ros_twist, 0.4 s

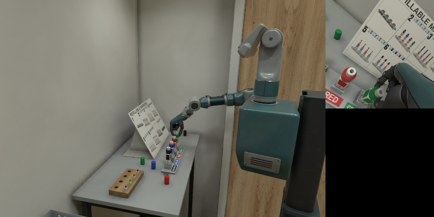R 540 -366 109, -2 -1 -100, 97 25 -2, 8, tips 8 30 124, 21 61 125, 7 45 70, -10 41 62, -22 41 56. Base. Camera 1 799 617, 46 -85 -26, -88 -48 1

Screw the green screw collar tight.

twist: {linear: {x: 0.000, y: 0.000, z: 0.000}, angular: {x: 0.00, y: 0.00, z: 0.00}}
gripper: {position: 0.002}
thumb: {thumb_x: -0.004, thumb_y: -0.048, thumb_z: 0.011}
index: {index_x: -0.010, index_y: 0.046, index_z: 0.014}
middle: {middle_x: 0.000, middle_y: 0.000, middle_z: 0.000}
ring: {ring_x: 0.000, ring_y: 0.000, ring_z: 0.000}
little: {little_x: 0.000, little_y: 0.000, little_z: 0.000}
cmd_vel: {linear: {x: 0.000, y: 0.000}, angular: {z: 0.000}}
